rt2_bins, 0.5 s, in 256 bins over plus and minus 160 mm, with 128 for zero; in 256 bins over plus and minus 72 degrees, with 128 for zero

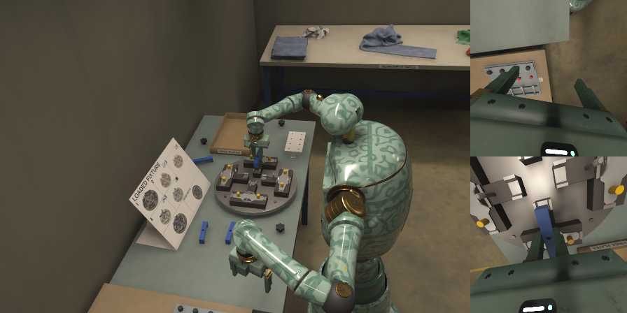R 479 -293 945, 0 -1 -100, 100 0 0, 20. L 341 451 1045, 0 0 -100, -94 34 0, 110. Base. Camera 106 1190 2126, 25 -76 -61, -97 -24 -9

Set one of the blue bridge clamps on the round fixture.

0 128 128 110 128 128 128 255 128 128 128 128 128 128 0 128 128 128
